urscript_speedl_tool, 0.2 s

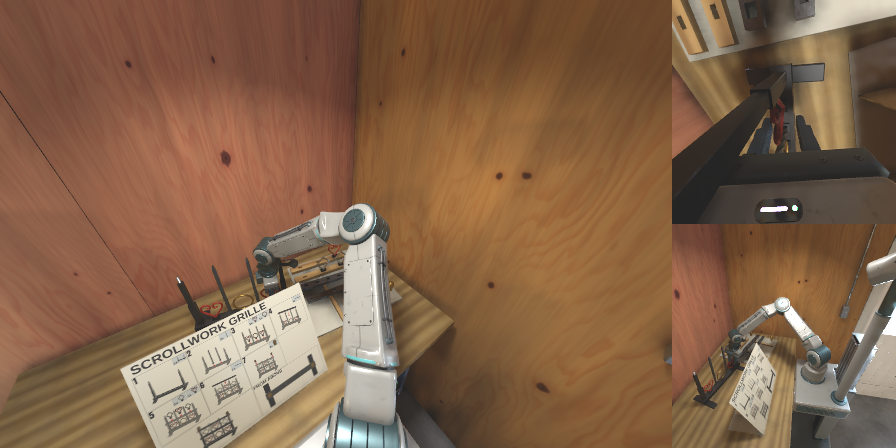R -250 675 587, -13 98 12, 36 16 -92, 34. Base. Camera 789, 0 54 84, 100 0 0

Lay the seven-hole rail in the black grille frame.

speedl(in_tool([-0.001, 0.013, -0.067, 0.00, 0.00, 0.00]), a=5)
rq_move(177)
set_base([0.000, 0.000, 0.00])
